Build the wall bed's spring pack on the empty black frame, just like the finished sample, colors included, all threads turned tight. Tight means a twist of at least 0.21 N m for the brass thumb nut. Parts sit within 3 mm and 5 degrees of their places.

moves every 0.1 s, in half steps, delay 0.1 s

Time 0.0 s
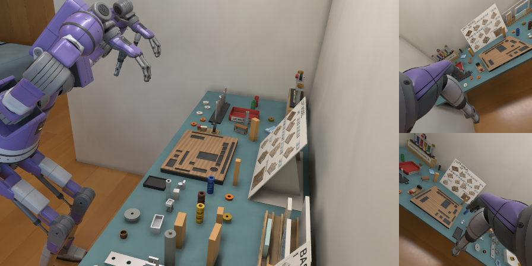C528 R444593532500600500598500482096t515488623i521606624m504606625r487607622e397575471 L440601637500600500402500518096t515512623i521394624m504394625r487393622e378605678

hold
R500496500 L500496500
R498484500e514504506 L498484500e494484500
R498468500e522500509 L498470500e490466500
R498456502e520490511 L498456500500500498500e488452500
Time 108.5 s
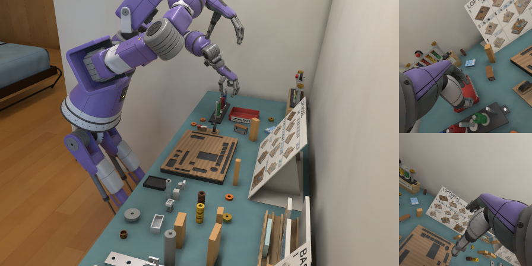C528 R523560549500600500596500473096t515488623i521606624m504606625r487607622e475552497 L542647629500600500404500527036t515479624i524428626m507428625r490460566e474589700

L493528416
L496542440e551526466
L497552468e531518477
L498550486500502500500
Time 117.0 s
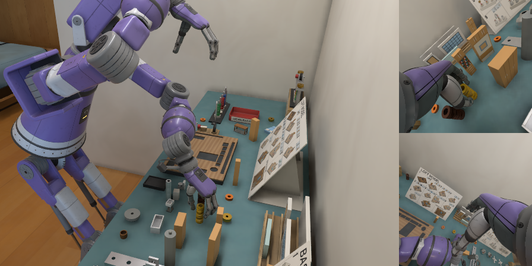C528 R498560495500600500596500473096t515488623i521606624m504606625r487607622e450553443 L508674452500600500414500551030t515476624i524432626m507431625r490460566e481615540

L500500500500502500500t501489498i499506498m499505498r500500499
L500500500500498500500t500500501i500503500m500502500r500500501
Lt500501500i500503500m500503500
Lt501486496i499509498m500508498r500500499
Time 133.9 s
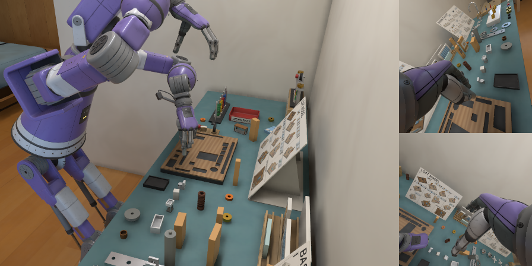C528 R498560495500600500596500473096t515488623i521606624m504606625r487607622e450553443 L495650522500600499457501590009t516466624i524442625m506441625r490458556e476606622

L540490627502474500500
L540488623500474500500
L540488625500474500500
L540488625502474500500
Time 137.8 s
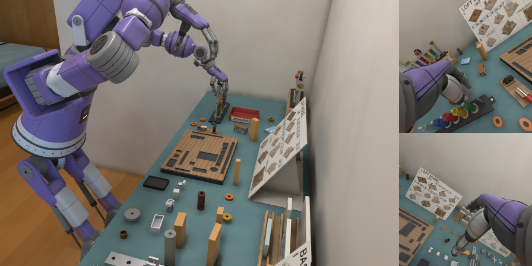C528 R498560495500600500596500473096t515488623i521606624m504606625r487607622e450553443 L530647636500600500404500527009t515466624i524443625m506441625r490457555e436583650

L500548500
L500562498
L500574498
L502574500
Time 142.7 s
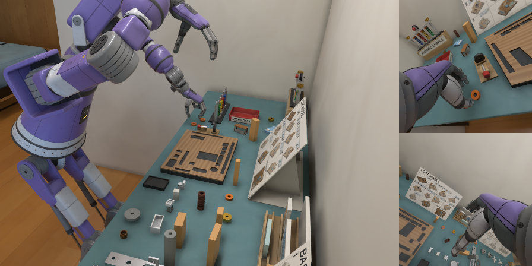C528 R498560495500600500596500473096t515488623i521606624m504606625r487607622e450553443 L502675624500600500400500501039t515480624i524427625m507427625r490460566e424581652

L500542494
L500530498
L500518500
hold
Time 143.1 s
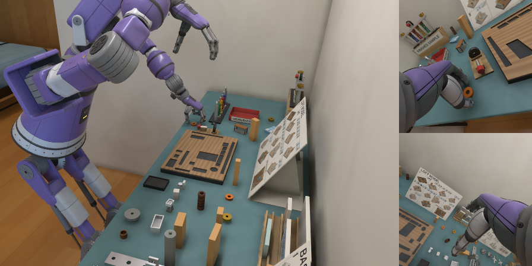C528 R498560495500600500596500473096t515488623i521606624m504606625r487607622e450553443 L502682624500600500400500501039t515480624i524427625m507427625r490460566e428584652

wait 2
Lt500493500i500505500m500505500
L500500500500502500500t500488500i500510500m500510500
Lt500492500i500508500m500508500
L500500500500498500500t500489498i499504499m499504499r500500499
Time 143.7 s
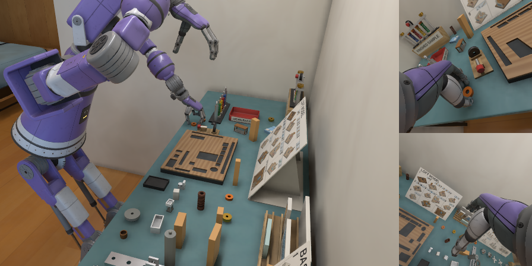C528 R498560495500600500596500473096t515488623i521606624m504606625r487607622e450553443 L502682623500600500400500502025t515473625i524433625m507433625r490460566e428584652

Lt502476491i498510497m499510496r500500497
Lt504462482i498517494m499517492
Lt505462481i498520493m499519491r500500497
Lt503470487i498517494m499517493r500500497
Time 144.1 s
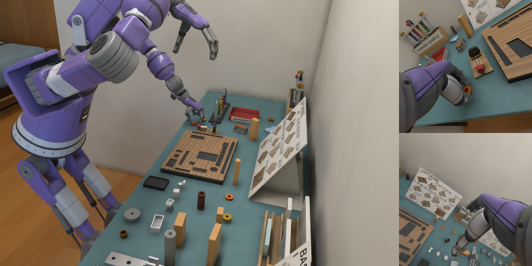C528 R498560495500600500596500473096t515488623i521606624m504606625r487607622e450553443 L502682623500600500400500501018t516467623i524435625m506434625r490460563e428585652

Lt502476490i498514495m499515494
Lr500500497
Lt502477491i498512496m500513495r500500497
L500492500t502478492
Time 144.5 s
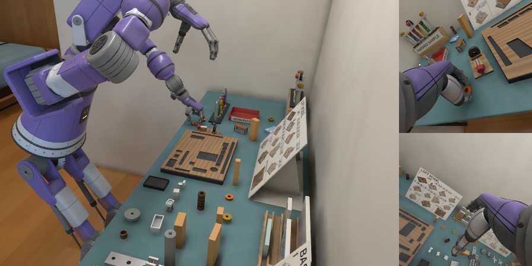C528 R498560495500600500596500473096t515488623i521606624m504606625r487607622e450553443 L502682623500600500400500501018t515468623i524436624m505434625r490459560e428585652

L500480500i498511497r500499497
L500464502m500512495
L504450508t502478492e472480503
L513440522500496502500r500499499e474478501
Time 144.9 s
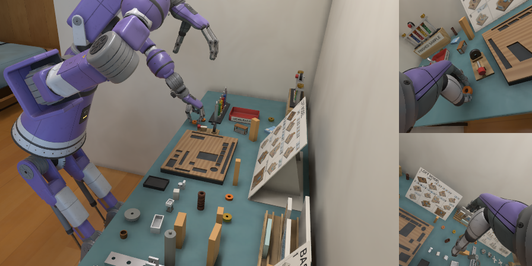C528 R498560495500600500596500473096t515488623i521606624m504606625r487607622e450553443 L502676624500600500400500501019t515468624i524435625m506434625r490459557e424582652

L525436537500492500500
L538444559500490500500
L550452578500486500500
L559460594500484500500
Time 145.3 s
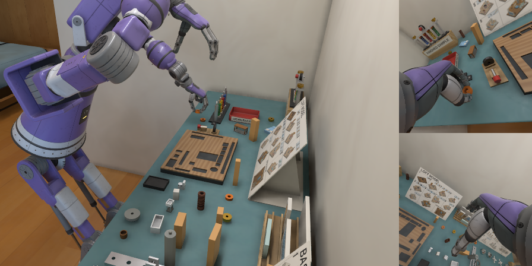C528 R498560495500600500596500473096t515488623i521606624m504606625r487607622e450553443 L508664633500600500400500495019t515469624i524435625m506435625r490458556e423577651

L565462600500482500500t502475490i498512496m500513495r500499500e524512499
L565464602502482500500t502472488i498514495m500515494
L565464604502482500500t503469486i498516494m500516493
L565466604502482500500m499517493
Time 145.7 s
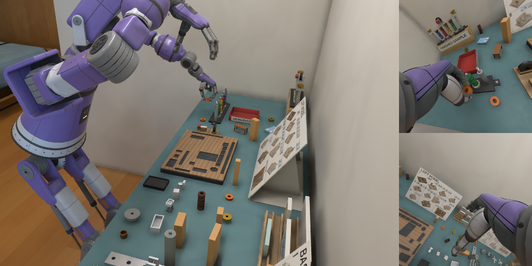C528 R498560495500600500596500473096t515488623i521606624m504606625r487607622e450553443 L521656654500600500402500483018t515468624i524436625m506434625r490457556e429580651

L567464604500482500500
L563470598502484500500
L557478588502484498500
L546490571502488498500t503471487i497514495
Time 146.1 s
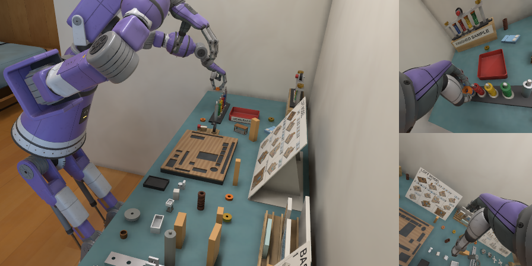C528 R498560495500600500596500473096t515488623i521606624m504606625r487607622e450553443 L536649677500600499405499470018t515468623i524436624m505435625r490457556e443587648

L534502553502490500500
L519510531t503472488m501515493
L508512516
L502508506t502475490i499512496m500514494
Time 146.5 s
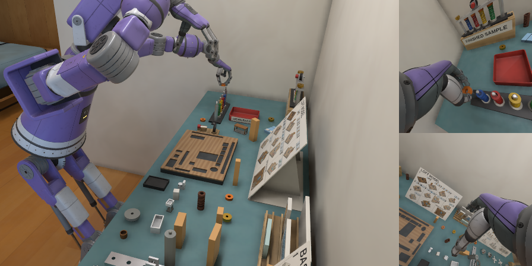C528 R498560495500600500596500473096t515488623i521606624m504606625r487607622e450553443 L540650685500600499406499465018t515468624i523436624m507434625r490457556e453592643

Lt501481494i499509498m499511496
L500502500502498500500t501482494
hold
Lt502481494m500510496
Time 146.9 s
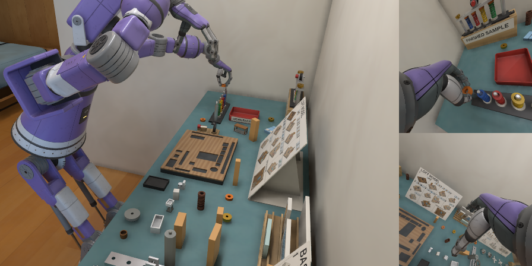C528 R498560495500600500596500473096t515488623i521606624m504606625r487607622e450553443 L540650685500600500406500465019t514469624i524436625m506435625r490457556e453592643

hold
hold
L502502496t503480493m500511496
L504506490
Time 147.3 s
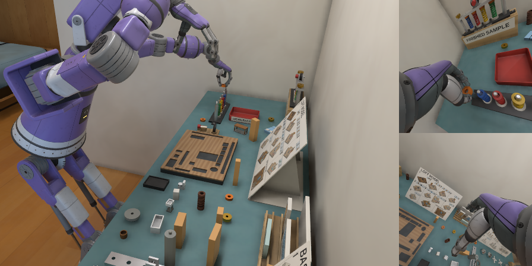C528 R498560495500600500596500473096t515488623i521606624m504606625r487607622e450553443 L540650685500600500406500465019t514469624i524436625m506435625r490457556e452592644

L503512482500502500500
L503516476
L503520478
L504520486
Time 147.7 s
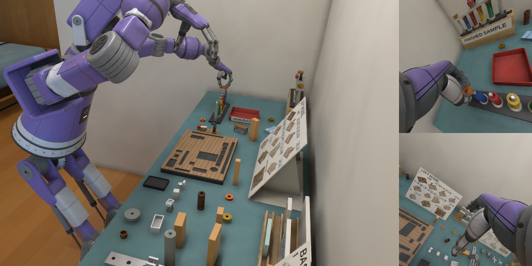C528 R498560495500600500596500473096t515488623i521606624m504606625r487607622e450553443 L541653681500600500406500466019t515469624i524436625m507435625r490457556e451592644

L502522492
L502522498
L500524500
L500522500
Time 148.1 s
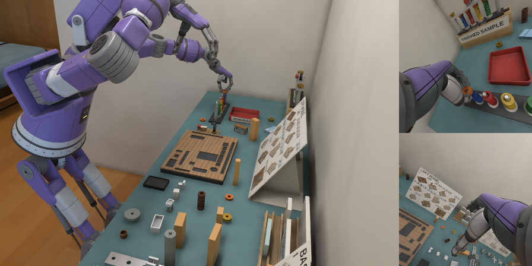C528 R498560495500600500596500473096t515488623i521606624m504606625r487607622e450553443 L542658680500600500406500465019t515469624i524436625m507434625r490457556e452594643

L500516500
L500510500
hold
hold
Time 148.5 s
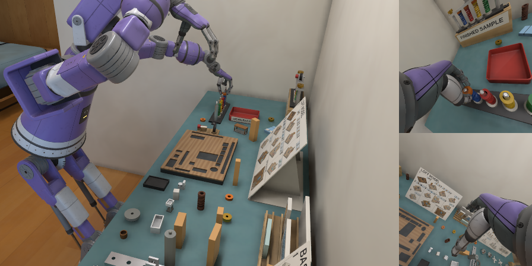C528 R498560495500600500596500473096t515488623i521606624m504606625r487607622e450553443 L542661680500600500406500465019t515469624i524436625m507434625r490457556e453595643

hold
L500500500500502500500t501490497i499505499m500506498
Lt500501500i500501500m500501500
L500500500500502500500i500499500m500499500
Lt500501500i500498500m500498500
